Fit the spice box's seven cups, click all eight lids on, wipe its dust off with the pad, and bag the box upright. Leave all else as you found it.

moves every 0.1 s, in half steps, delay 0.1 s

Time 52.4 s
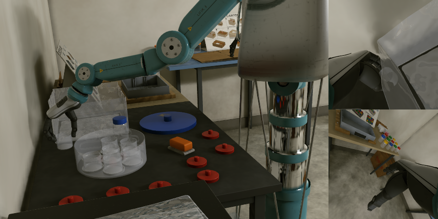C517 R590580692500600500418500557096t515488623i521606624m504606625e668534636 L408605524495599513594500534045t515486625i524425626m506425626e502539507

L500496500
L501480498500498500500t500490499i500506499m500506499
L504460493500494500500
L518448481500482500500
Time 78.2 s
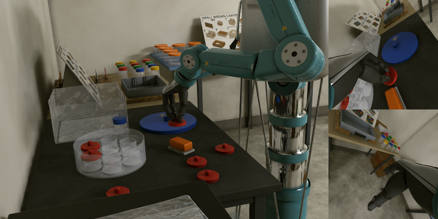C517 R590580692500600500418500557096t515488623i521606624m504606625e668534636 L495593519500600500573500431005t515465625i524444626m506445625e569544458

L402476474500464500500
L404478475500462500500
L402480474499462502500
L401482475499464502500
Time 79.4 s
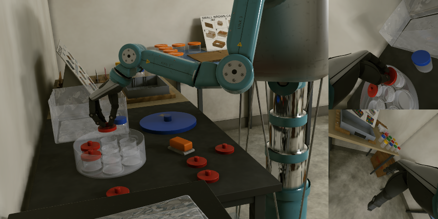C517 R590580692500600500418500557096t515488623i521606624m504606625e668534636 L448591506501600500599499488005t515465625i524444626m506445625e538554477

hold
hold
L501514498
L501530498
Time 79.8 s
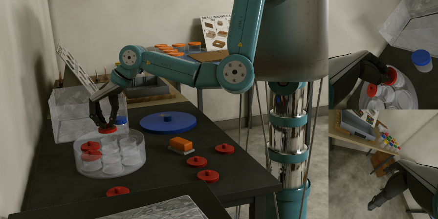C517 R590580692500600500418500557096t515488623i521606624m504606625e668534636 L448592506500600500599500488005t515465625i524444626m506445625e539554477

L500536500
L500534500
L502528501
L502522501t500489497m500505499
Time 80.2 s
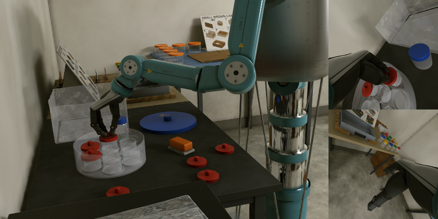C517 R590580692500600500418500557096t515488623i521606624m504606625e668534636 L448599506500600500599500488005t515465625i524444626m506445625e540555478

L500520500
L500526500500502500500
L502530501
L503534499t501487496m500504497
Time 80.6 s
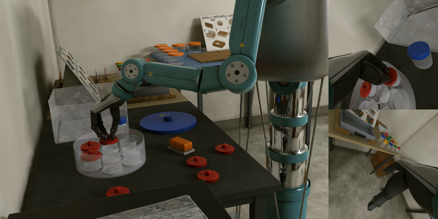C517 R591580692500600500418500557096t515488623i521606624m504606625e668534636 L448600506499600500599501488005t515465625i524445626m506446626e540555478

hold
L504532501
L504518501
L504506501
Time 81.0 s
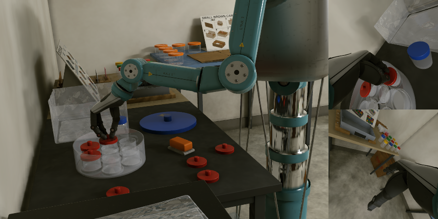C517 R590581692500600500418500557096t515488623i521606624m504606625e668534636 L448600506500600500599500487005t515465625i524445626m506445625e540555478

L503502499
hold
hold
hold
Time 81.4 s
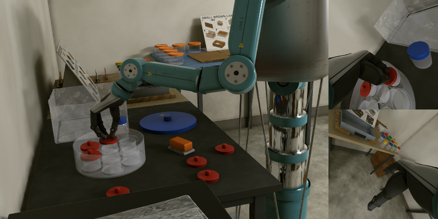C517 R590580692500600500418500557096t515488623i521606624m504606625e668534636 L448600506500600500599500487005t515465625i524445626m506445625e540555478

L502502501t501491497i499504498m500504498
Lt500497499i500501499m500502499
L502500501t500501500i500499500m500499500
Lt500502500i500499500
Lt500502500i500498500m500498500
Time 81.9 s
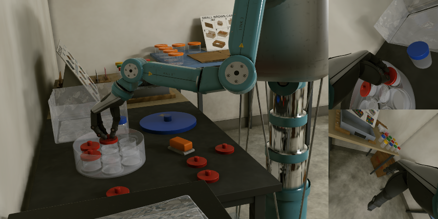C517 R590580692500600500418500557096t515488623i521606624m504606625e668534636 L448600506500600500599500487007t515466625i524443626m507444626e540555478

L501498498t500502500i500497500m500497500
L501480496t500505500i500493500m500493500
L501460488t500509500i499488500m500487500
L508452459t500506500i500491500m500491500
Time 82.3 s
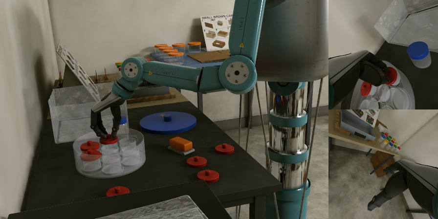C517 R590580692500600500418500557096t515488623i521606624m504606625e668534636 L448597506500600500599500487016t515469625i524438626m507439625e540554477

L513456430i500496500
L519472407500502500500e528480444
L521488396
L521496392500502500500
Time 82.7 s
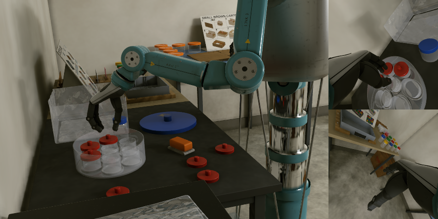C517 R590580692500600500418500557096t515488623i521606624m504606625e668534636 L451589490500600500599500487027t515474625i524432626m507432625e545550465

L520498391500504500500
L521500389
L522502390
L521502392498502499500
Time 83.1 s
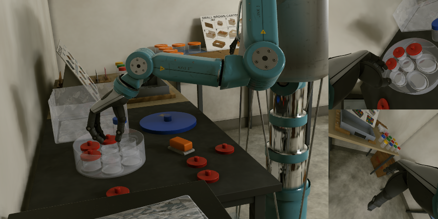C517 R590580692500600500418500557096t515488623i521606624m504606625e668534636 L455589470500600501599500485027t515474625i524432626m507432625e550545456

L521508396
L518524411500502500500
L513540434
L507544464
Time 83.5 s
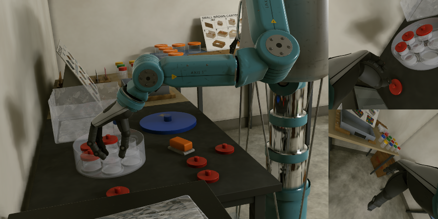C517 R590580692500600500418500557096t515488623i521606624m504606625e668534636 L460592446500600501599500483027t515474625i524432626m507432625e554539449

L502538489
L500522500
L500508500
hold
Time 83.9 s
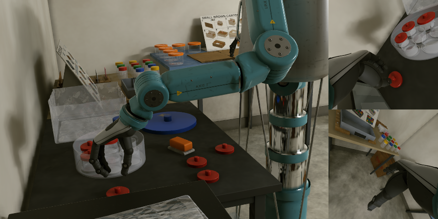C517 R590580692500600500418500557096t515488623i521606624m504606625e668534636 L460599444500600500599500483027t515474625i524432626m507432625e553539450

hold
L500530500t500495500i500503500m500503500
L500558500t500493500i500506500m500505500
L500558500t500493500m500505500
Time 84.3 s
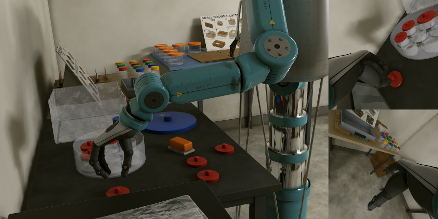C517 R590580692500600500418500557096t515488623i521606624m504606625e668534636 L461603443500600500599500483024t515472625i524434626m507433625e552541452

L500538500t500494500i500506500m500506500
L500518500t500494500i500506500m500506500
L500506500t500494500i500506500m500506500
Lt500494500i500506500m500506500
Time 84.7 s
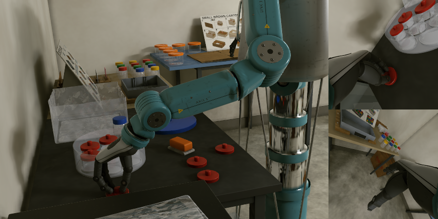C517 R590580692500600500418500557096t515488623i521606624m504606625e668534636 L460609443500600500599500483010t515466625i524441626m507440626e550542453

Li500502499m500506499
Lt501495498i499503499m500501499
Lt501490497i499504499m500502499
Lt501487496i499506499m499503498
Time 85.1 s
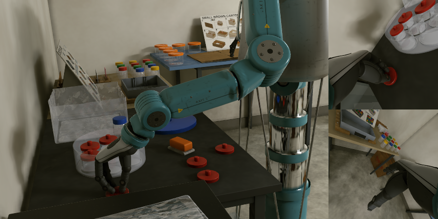C517 R590580692500600500418500557096t515488623i521606624m504606625e668534636 L460609443500600500599500483006t515464625i524443626m507443626e550542453

L502502501t501488496i499507498m499505498
L502486501
L501464503500502500500
L497436515499512502500
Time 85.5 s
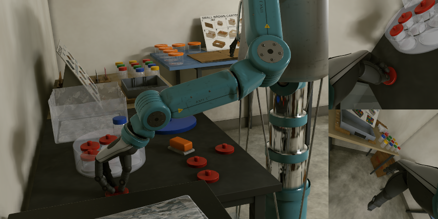C517 R590580692500600500418500557096t515488623i521606624m504606625e668534636 L460608444500600500599500483004t515463625i525444626m506443625e551541452

L493422532500522500500
L487420552500526500500e493480481
L484428568500528500500e484486487
L481448583500530500500
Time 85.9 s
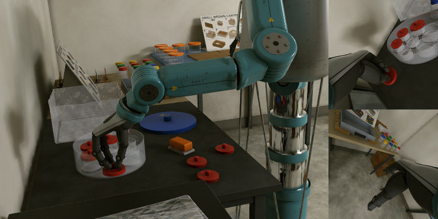C517 R590580692500600500418500557096t515488623i521606624m504606625e668534636 L459594450500600500595500470004t515463625i525444626m506443625e552538448

L480472592501530498500
L480492588501526498500
L485508574500522500500
L489520546502516501500
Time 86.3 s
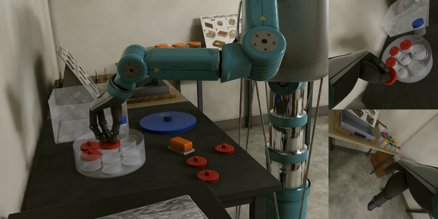C517 R590580692500600500418500557096t515488623i521606624m504606625e668534636 L455587468500600500587500451004t515463625i525444626m506443625e546537448

L495526518502508501500
L499520504500504500500
hold
hold
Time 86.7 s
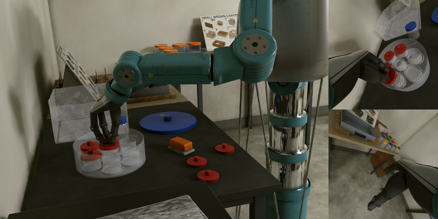C517 R590580692500600500418500557096t515488623i521606624m504606625e668534636 L454591474500600499583500444004t515463625i525444626m506443625e543538450

hold
L501516498
L504530498
L503536499
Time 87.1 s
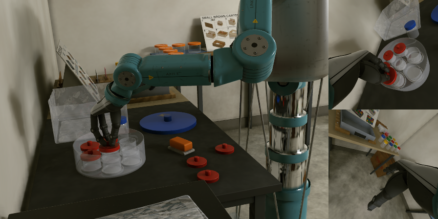C517 R590580692500600500418500557096t515488623i521606624m504606625e668534636 L454594474500600500583500444004t515463625i525444626m506443625e543539451

L500532500
L500528500
L500524500
L500522500i498507497
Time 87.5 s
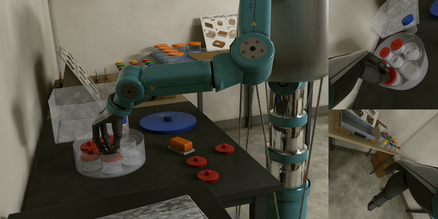C517 R590580692500600500418500557096t515488623i521606624m504606625e668534636 L454600474500600500583500444004t514463625i525444626m506444625e543540452

L503526499
L501530498
L502534497i498504498
hold
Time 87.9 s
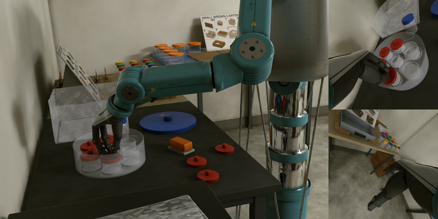C517 R591581693500600500418500557096t515488623i521606624m504606625e668534636 L454600474499600500583501444004t515463625i524444625m506444625e542541453

L504532498
L504518498
L504506498
L501502498
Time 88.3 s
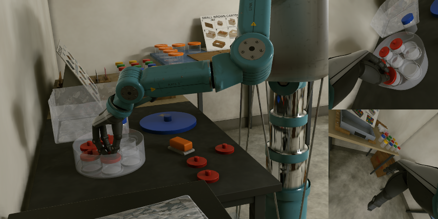C517 R590581692500600500418500557096t515488623i521606624m504606625e668534636 L454600474500600499583500444004t514463624i524444625m506444625e542540453

hold
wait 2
L501502498t501492498i499505499m500503499
L501500498t500497499i500502499m500501499
Lt500501500i500499500m500499500
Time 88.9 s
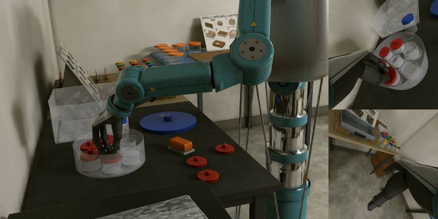C517 R590580692500600500418500557096t515488623i521606624m504606625e668534636 L454600474500600500583500444005t514463625i524443626m506443626e542540452

Lt500501500m500499500
Lt500502500i500498500m500498500
L500496500t500503500i500497500m500497500
L503480499t500506500i500494500m500494500
L511460498500504500500t501510500i499490500m500490500
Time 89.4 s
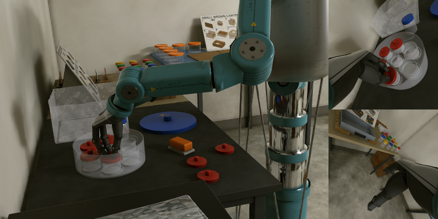C517 R590580692500600500418500557096t515488623i521606624m504606625e668534636 L454599474500600500583500444011t514466625i524440626m506440625e543540452

L537452491500512500500t501508500i500493500m500493500
L567458482500522500500i500496500
L588474476503526499500t500501500
L600488473501528498500
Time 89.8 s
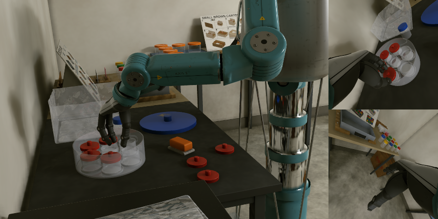C517 R590580692500600500418500557096t515488623i521606624m504606625e668534636 L464590471500600499576500435027t515474625i524432626m506432626e553535445

L604498473500528500500
L606502474500528500500e582480496
L605504471501528498500e577480500
L605506471501530498500
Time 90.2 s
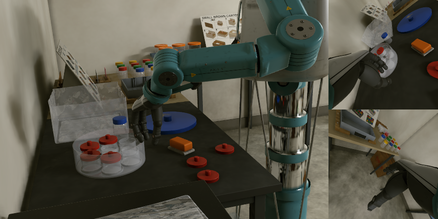C517 R590580692500600500418500557096t515488623i521606624m504606625e668534636 L483589466499600500564500423027t515474625i524432626m506432626e567531444

L604508473501530498500e570484513
L601512474500528500500e566498527
L590524476498524499500e553512535
L573534481499522497500e535514530
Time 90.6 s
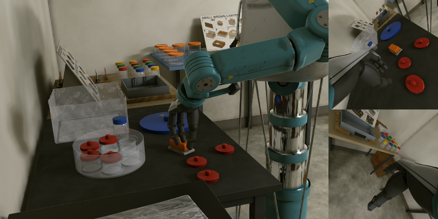C517 R590580692500600500418500557096t515488623i521606624m504606625e668534636 L506591460499600500546501411027t515474625i524432626m506432626e582528447

L544536488501516498500
L518534495500510500500
L504522498498504499500
L500508500
